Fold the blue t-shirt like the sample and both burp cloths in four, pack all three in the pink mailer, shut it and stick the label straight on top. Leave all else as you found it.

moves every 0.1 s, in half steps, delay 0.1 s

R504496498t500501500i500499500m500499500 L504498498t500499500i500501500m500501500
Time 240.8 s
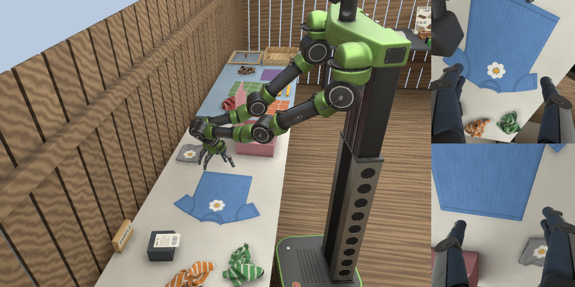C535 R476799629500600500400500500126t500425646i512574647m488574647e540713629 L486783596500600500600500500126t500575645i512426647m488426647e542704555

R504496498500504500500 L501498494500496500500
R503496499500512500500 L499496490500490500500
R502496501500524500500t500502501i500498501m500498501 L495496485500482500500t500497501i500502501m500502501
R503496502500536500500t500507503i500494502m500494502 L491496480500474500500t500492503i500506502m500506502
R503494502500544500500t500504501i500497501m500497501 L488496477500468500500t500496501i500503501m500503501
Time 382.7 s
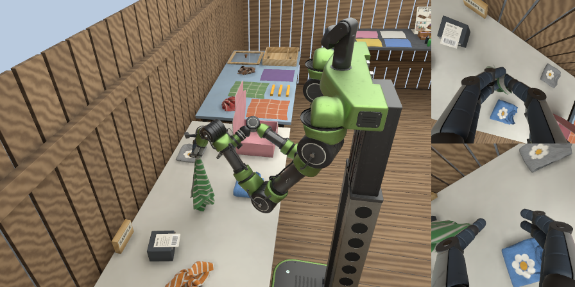C535 R491780617441579515549521584060t500461646i512538646m488538647e603765579 L460735561454587517491477597000t500503645i512496647m488496647e537752500

L515470498504536516500
L515472498503536514500
L515474498502536515500
L515476498502534515500
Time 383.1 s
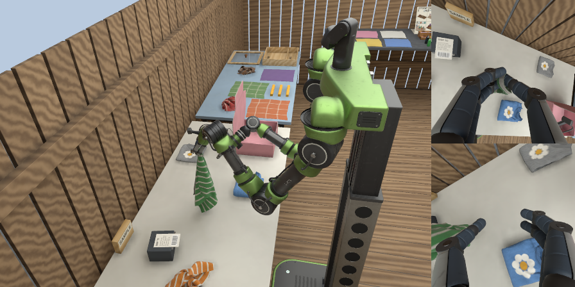C535 R491780617441579515549521584060t500461646i512538646m488538647e603765579 L462730562451583528513475596000t500503644i512497647m488495647e536753498

L516480496502534515500
L516484496502534515500
L516490496501534517500
L515494498502534520500
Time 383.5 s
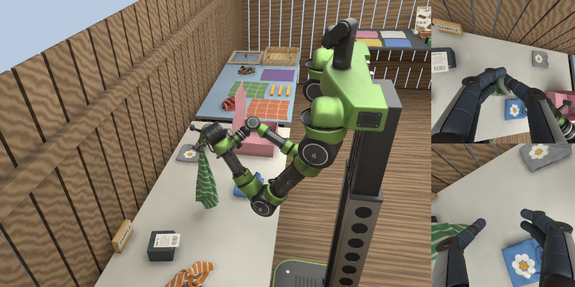C535 R491780617441579515549521584060t500461646i512538646m488538647e603765579 L465727562450578537531476592000t500503644i512497647m488495647e536753496

L517496499499532521500
L515496498498530522500
L515494498497530524500
L515496498499530525500
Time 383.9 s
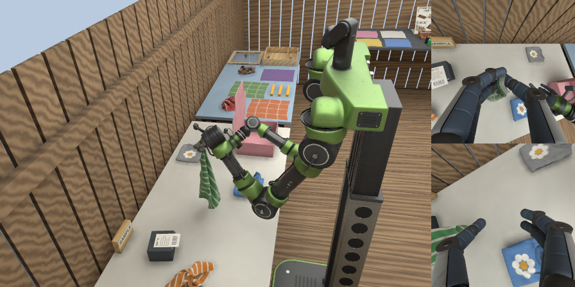C535 R491780617441579515549521584060t500461646i512538646m488538647e603765579 L467727562449573546550481584000t500502644i512497647m488495647e536754494

L515496498499530525500
L516498496497530524500
L515498498497530524500
L515498498497530524500
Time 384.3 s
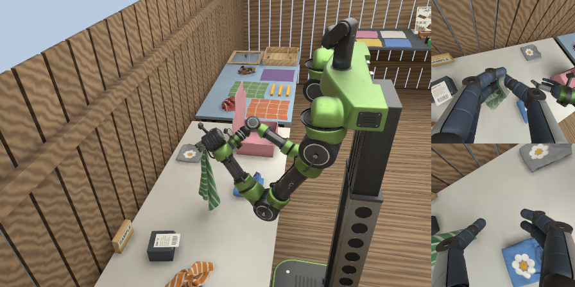C535 R491780617441579515549521584060t500461646i512538646m488538647e603765579 L469726562448565555568492573000t500502644i512497647m488495647e538755492

L515498498497528524500
L515498498497528524500
L515496498497530524500
L515498498497530524500t500478487
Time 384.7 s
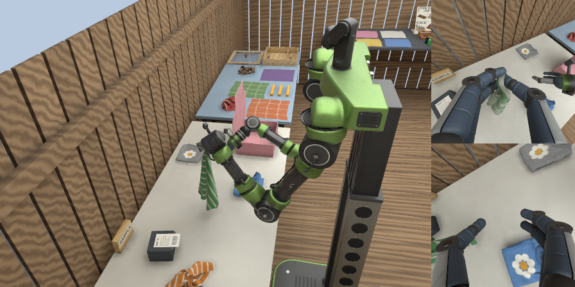C535 R491780617441579515550521584060t500461646i512538646m488538647e603765579 L472726562449559563579503561000t500502644i512497647m488495647e538756491

L514498497497530524500
L514500497497528524500
L512500496499524521500
L511500497500520516500
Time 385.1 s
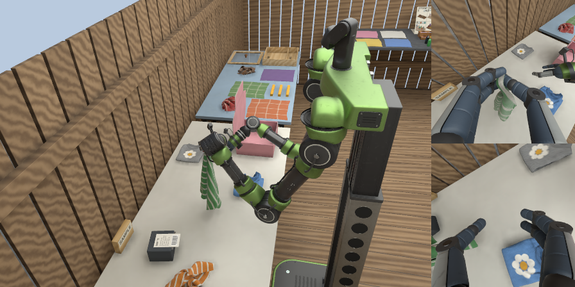C535 R491780617441579515550521584060t500461646i512538646m488538647e603765579 L474725562453553570587516547000t500501644i512497647m488495647e538756490

hold
L505498499499506506500
hold
hold
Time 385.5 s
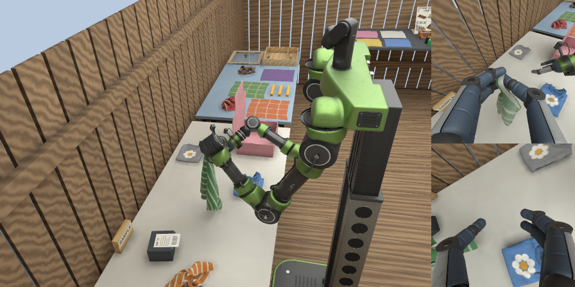C535 R491780617441579515550521584060t500461646i512538646m488538647e603765579 L474726562454551573589521541000t500501644i512496647m488495647e538756490

L501498498500500500500
hold
hold
hold
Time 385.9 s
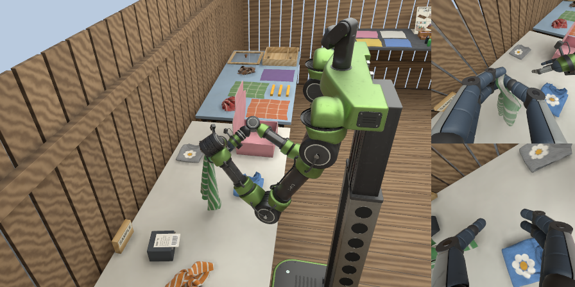C535 R491780617441579515550521584060t500461646i512538646m488538647e603765579 L474726562454551573589521541000t500501643i512496647m488495647e538756490

L504498498
hold
hold
hold
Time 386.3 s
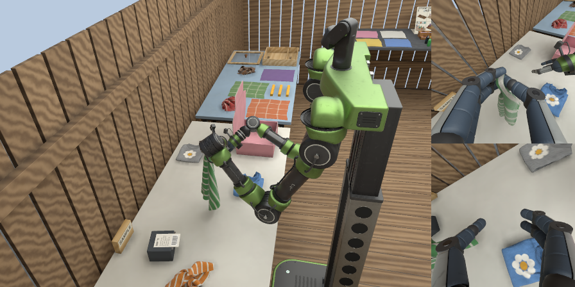C535 R491780617441579515550521584060t500461646i512538646m488538647e603765579 L475725562454551573589521541000t500501643i512497647m488495647e538756490

hold
hold
hold
hold
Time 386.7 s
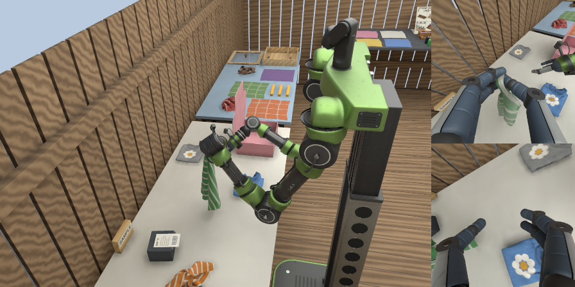C535 R491780617441579515550521584060t500461646i512538646m488538647e603765579 L475725562454551573589521541000t500501643i512497647m488495647e538756490

hold
hold
hold
hold
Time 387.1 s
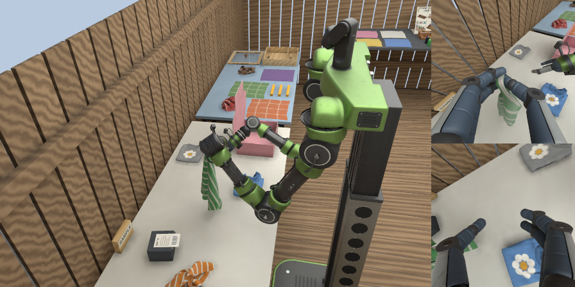C535 R491780617441579515550521584060t500461646i512538646m488538647e603765579 L475725562454551573589521541000t500501643i512497647m488495647e538756490

hold
hold
hold
hold
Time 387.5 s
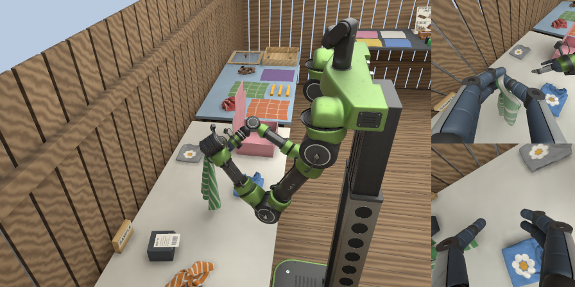C535 R491780617441579515550521584060t500461646i512538646m488538647e603765579 L475725562454551573589521541000t500501643i512497647m488495647e538756490

hold
hold
hold
hold
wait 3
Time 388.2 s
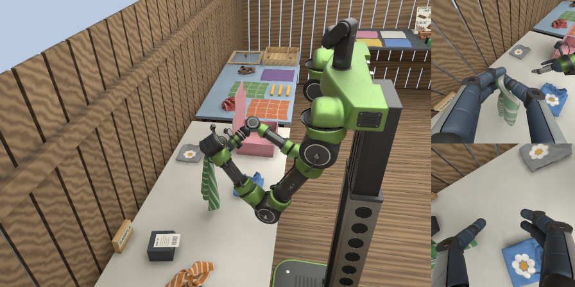C535 R491780617441579515550521584060t500461646i512538646m488538647e603765579 L475725562454551573589521541000t500501643i512497647m488495647e538756490

hold
hold
hold
hold
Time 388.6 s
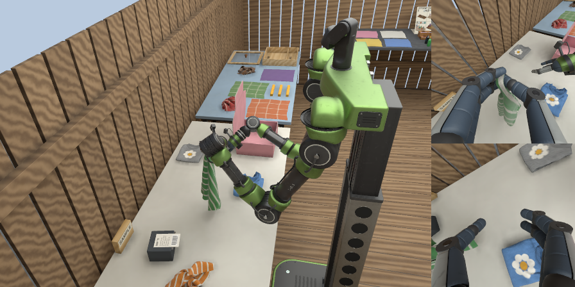C535 R491780617441579515550521584060t500461646i512538646m488538647e603765579 L475725562454551573589521541000t500501643i512497647m488495647e538756490

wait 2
R501496498
R501488498e499488502 L501488498e500488500
R501470498e499472502 L501470498e500472500
R503452499e497456501 L501450498e497454501
R503438499e496448502 L504438498e495444501
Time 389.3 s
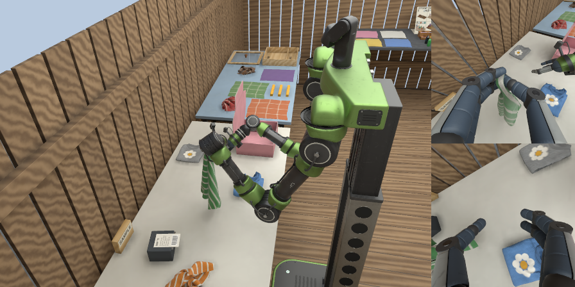C535 R491776617441579515549521584060t500461646i512538646m488538647e603762579 L474722562454551573589521541000t500501643i512497647m488495647e538752490

R503434499e496446502 L504434498e493442503
R501438498e496446502 L503440499e497444501
R501454498e500446500 L503454499e505448499
R501474498
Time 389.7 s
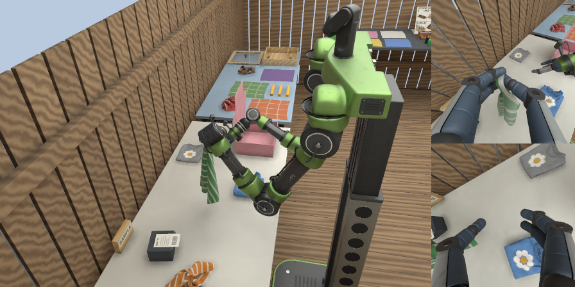C535 R491766617441579515550521584060t500461646i512538646m488538647e603753580 L475712562454551573589521541000t500501643i512497647m488495647e538743490

hold
hold
hold
hold
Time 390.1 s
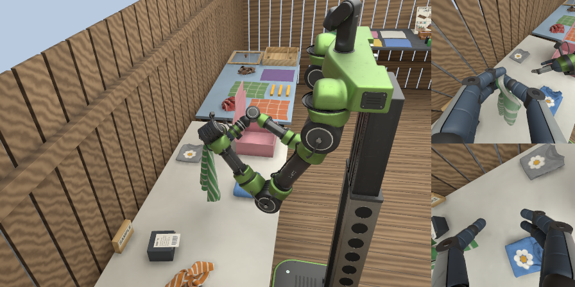C535 R491765617441579515550521584060t500461646i512538646m488538647e603750579 L475711562454551573589521541000t500501643i512497647m488495647e538741490

hold
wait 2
R504496498493502496500
R504496498486506492500 L501498498
R504496498477508484500 L501498498
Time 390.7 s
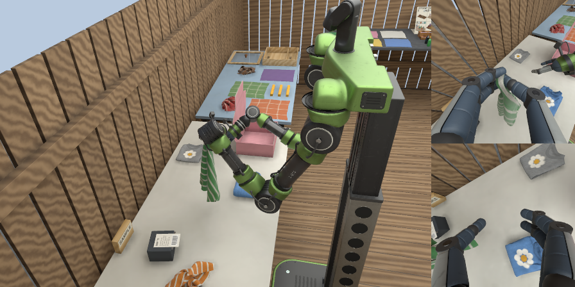C535 R492765617442580514551522583060t500461646i512538646m488538647e602750580 L475711562454551573589521541000t500501643i512497647m488495647e538741490

R505500496471512478500
R506500494466512475500
R507500492464514474500t500501500m500499500
R506500490463514473500
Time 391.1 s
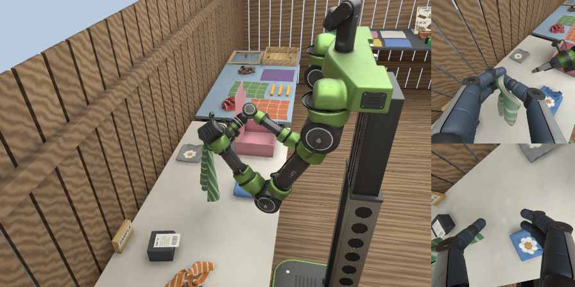C535 R492765616454589502560529575059t500461646i512538646m488538647e597750584 L474711562454551573589521541000t500501643i512497647m488495647e538741490

R506504487464514471500
R504504486464514471500
R505506484464512471500i500499500
R506506483463512473500
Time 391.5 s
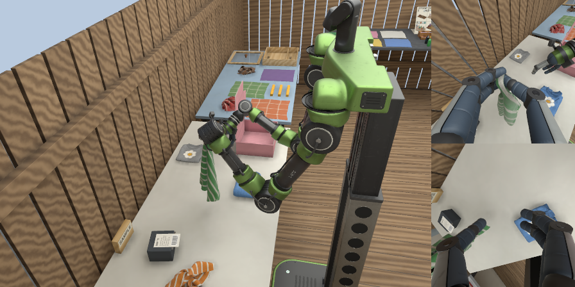C535 R493767614469594486570532563059t500462646i512538646m488537647e591749588 L475711562454551573589521541000t500501643i512497647m488495647e538741490

R505506480463514473500
R506510478463514473500
R505510477463514473500
R506510475463514473500
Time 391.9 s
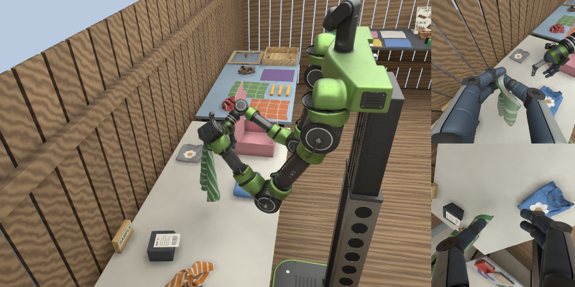C535 R494768610483593468580533550058t500462646i512537646m488537647e586748591 L474711562454551573589521541000t500501643i512497647m488495647e538741490

R504512474466514472500
R504512474464514474500
R505514473463512473500t500501500m500499500
R505514473463514473500i500499500
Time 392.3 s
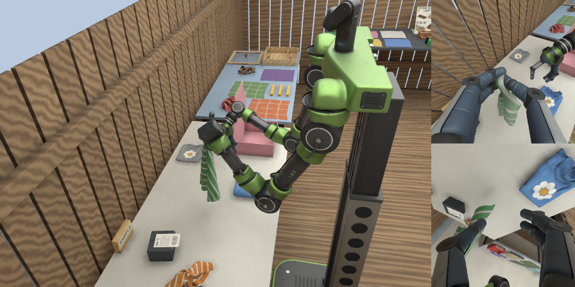C535 R495770606494586450589528537058t500462646i512537646m488537647e584748593 L474711562454551573589521541000t500501643i512497647m488495647e538741490

R504516470463514473500
R504516470464514471500
R505518468463514473500t500501500m500499500
R505518468464514474500
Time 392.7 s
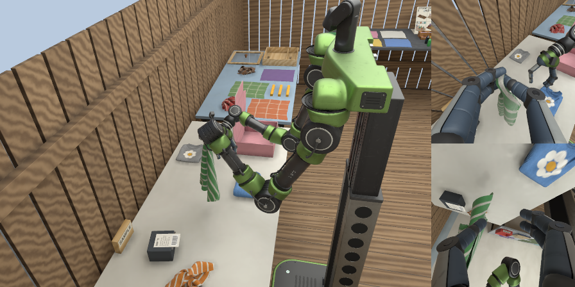C535 R496773601503574433595519525057t500463646i512536646m488536647e582747594 L475711562454551573589521541000t500501643i512497647m488495647e538741490

R505518468464514474500
R505518468464514474500
R506518466464514474500
R507520465465516476500
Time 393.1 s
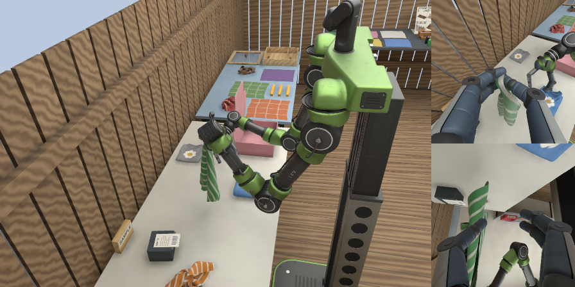C535 R497776595507558419599508514056t500463646i512536646m488536647e582747594 L475711562454551573589521541000t500501643i512497647m488495647e538741490

R508520463468522483500
R508522460472528492500
R510526457474536501500
R509528454476540504500
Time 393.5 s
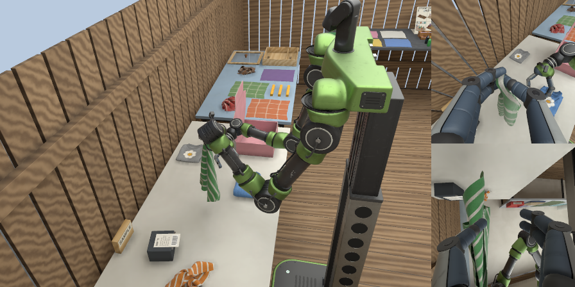C535 R497779590501544410600502502056t500463646i512536646m488536647e585748592 L474711562454551573589521541000t500501643i512497647m488495647e538741490

R510530450477542507500
R510532445477542507500
R509536442477542507500
R509538440477544507500
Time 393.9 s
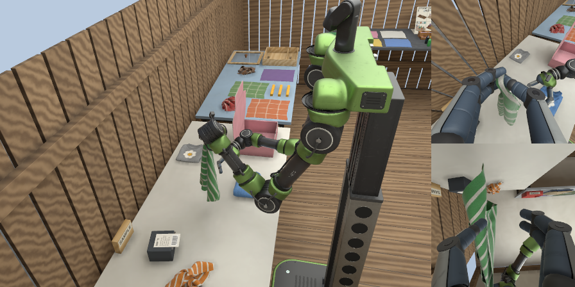C535 R498785580475529408597504475056t500463646i512536646m488536647e600750581 L475711562454551573589521541000t500501643i512497647m488495647e538741490

R508540437480544506500
R507540434480544506500
R508540437480542506500
R508536444481536505500
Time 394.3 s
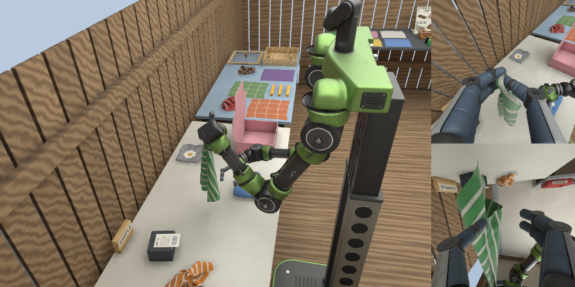C535 R498791570452517414588503452056t500463646i512536646m488536647e613750575 L475711562454551573589521541000t500501643i512497647m488495647e538741490

R507530458485528502500
R505518473490518501500
R503510488
hold
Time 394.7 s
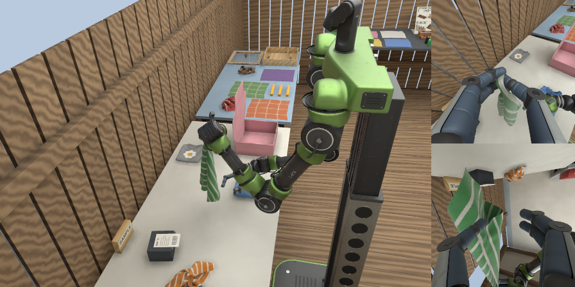C535 R499795564441511420581500441056t500463646i512536646m488536647e619749574 L475711562454551573589521541000t500501643i512497647m488495647e538741490

hold
hold
R501498491
R496498484
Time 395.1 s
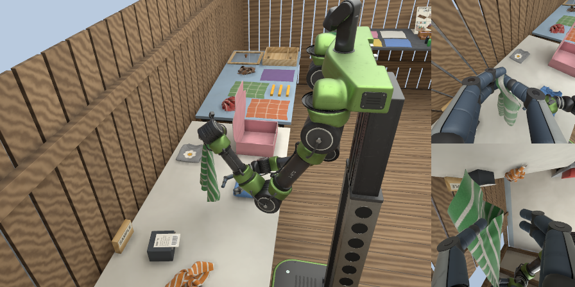C535 R499795564441510420580500441056t500463646i512536646m488536647e619749574 L474711562454551573589521541000t500501643i512497647m488495647e538741490

R490496475
R483496471
R479496469
R477496472
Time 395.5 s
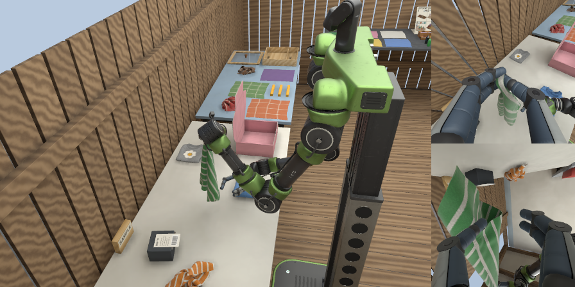C535 R497795561441510420580500441056t500463646i512536646m488536647e619749576 L475711562454551573589521541000t500501643i512497647m488495647e538741490

R474496477
R471496482
R467496489
R464496494
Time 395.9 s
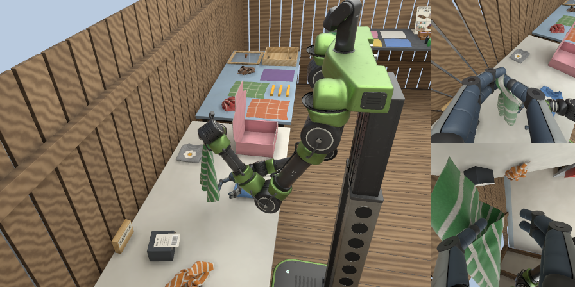C535 R492794557441510420581500441056t500463646i512536646m488536647e615750578 L474711562454551573589521541000t500501643i512497647m488495647e538741490

R462496500
R465496504
R465496507
R467496508
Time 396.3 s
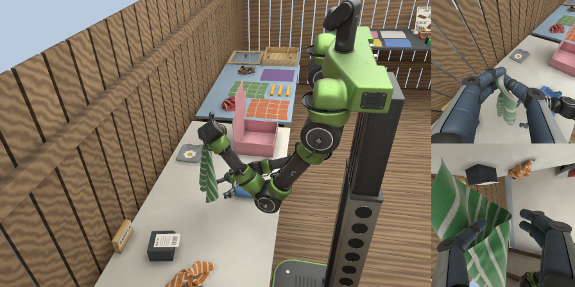C535 R485794557441510420581500441056t500463646i512536646m488536647e609750579 L474711562454551573589521541000t500501643i512497647m488495647e538741490

R470496507
R477496507
R486496503
R495498501
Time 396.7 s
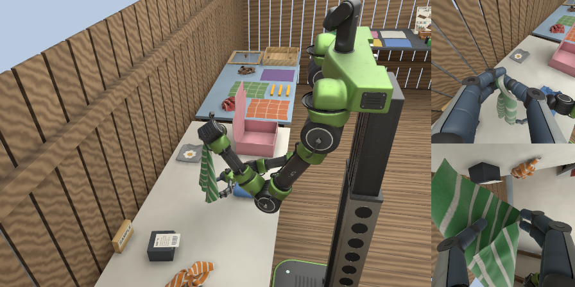C535 R481793558441510420581500441056t500463646i512536646m488536647e605750579 L474711562454551573589521541000t500501643i512497647m488495647e538741490

hold
hold
hold
hold
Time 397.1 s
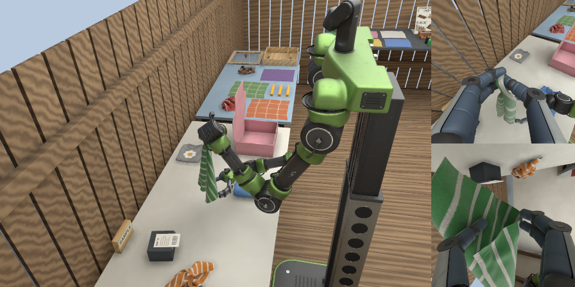C535 R480793558441510420580500441056t500463646i512536646m488536647e605750579 L475711562454551573589521541000t500501643i512497647m488495647e538741490

hold
hold
hold
hold
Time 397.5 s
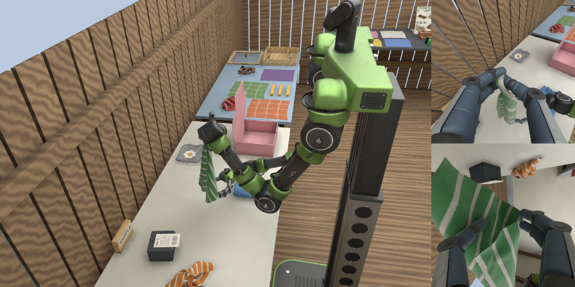C535 R480793558441510420580500441056t500463646i512536646m488536647e605750579 L474711562454551573589521541000t500501643i512497647m488495647e538741490

hold
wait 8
R501492503502496501500
R500486504502492501500
R497476510503486499500
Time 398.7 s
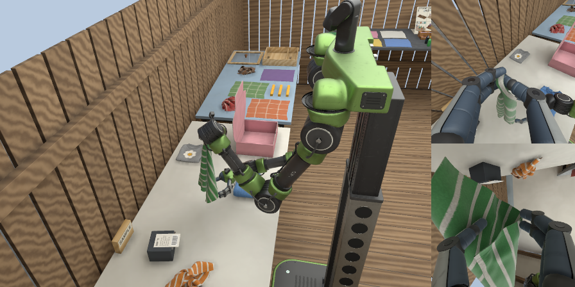C535 R480793558442511419581500442056t500463646i512536646m488536647e604750580 L474711562454551573589521541000t500501643i512497647m488495647e538741490

R497470512501482498500t500501500m500499500
R498466515503478499500i500498500
R501464517503476499500t500502500i500497500m500498500
R505466519504476498500t500506499i500496500m500495499
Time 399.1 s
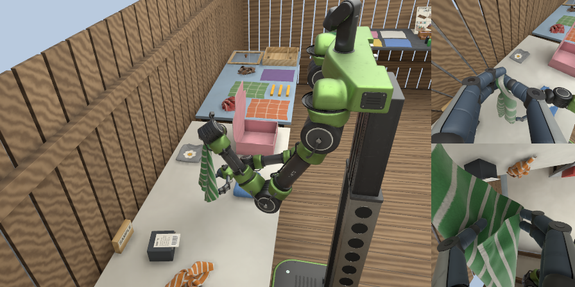C535 R480788560450512414587500450055t500464646i512536647m488535647e601750580 L474711562454551573589521541000t500501643i512497647m488495647e538741490

R505468522504476498500t500512498i500492499m500491498
R506474520501478498500t500514497i500490498m500489498
R505478515501482498500t500509498i500492499
R504486509t500503500m500495500
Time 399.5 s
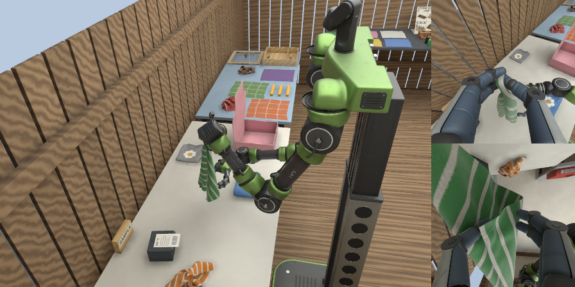C535 R481783564462513408592500462033t500476643i512527645m488526645e596750582 L474711562454551573589521541000t500501643i512497647m488495647e538741490

hold
Rm500500501
Rt500499501i500500501
hold
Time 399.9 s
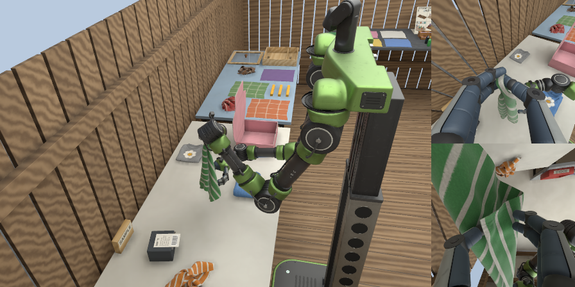C535 R481782565465514407594500465029t500477644i512524645m488523646e595750582 L474711562454551573589521541000t500501643i512497647m488495647e538741490

Rt500499501
hold
hold
hold
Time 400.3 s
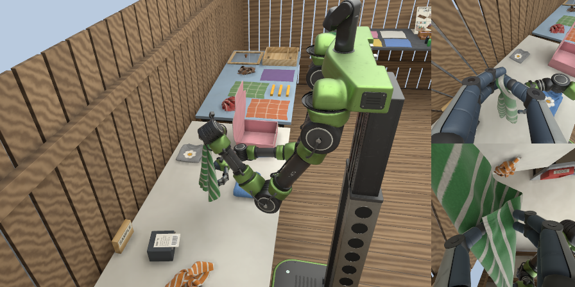C535 R481782565465514407594500465031t500476645i512524646m488524646e595750582 L474711562454551573589521541000t500501643i512497647m488495647e538741490

Rt500499500
hold
hold
hold
hold
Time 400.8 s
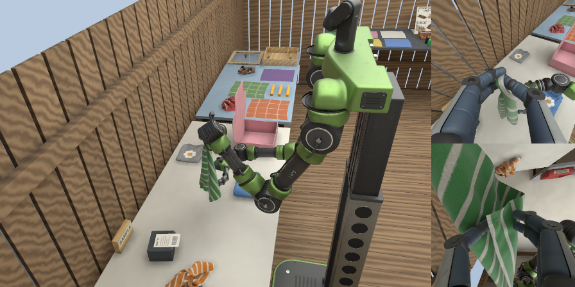C535 R481782565465514407594500465032t500475645i512524646m488524646e595750582 L474711562454551573589521541000t500501643i512497647m488495647e538741490

hold
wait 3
Rt500504500i500497500m500497500
Rt500512496i500491498m500491498
Rt500521492i500484495m500484495
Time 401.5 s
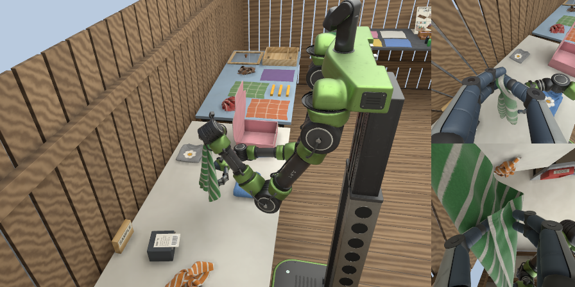C535 R481782565465514407594500465024t500480644i512521646m488521646e595750582 L474711562454551573589521541000t500501643i512497647m488495647e538741490

Rt500523490i500482494m500482494
Ri500486495m500485495
Rt500509497i500490497m500490497
Rt500508498i500491498m500491498
